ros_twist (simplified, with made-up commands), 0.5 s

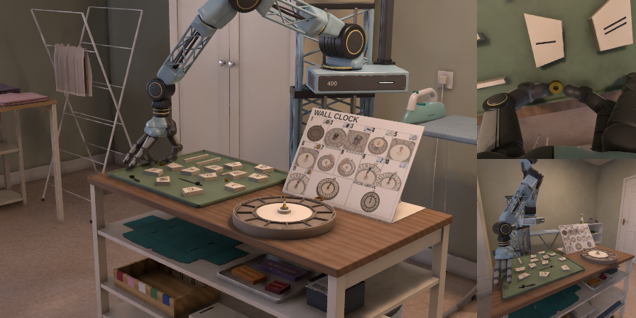R 189 -696 18, 1 -3 -100, 43 -90 3, 25, tips 0 -26 158, 30 123 158, 0 23 160, -30 124 157. Base. Camera 2712 -592 708, -96 7 -26, 7 100 0

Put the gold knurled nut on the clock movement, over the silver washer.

twist: {linear: {x: 0.001, y: 0.000, z: -0.004}, angular: {x: 0.00, y: 0.00, z: 0.00}}
gripper: {position: 0.017}
thumb: {thumb_x: 0.000, thumb_y: 0.010, thumb_z: 0.001}
index: {index_x: 0.000, index_y: 0.001, index_z: -0.001}
middle: {middle_x: 0.000, middle_y: -0.007, middle_z: 0.001}
ring: {ring_x: 0.000, ring_y: 0.004, ring_z: -0.002}
cmd_vel: {linear: {x: 0.000, y: 0.000}, angular: {z: 0.000}}
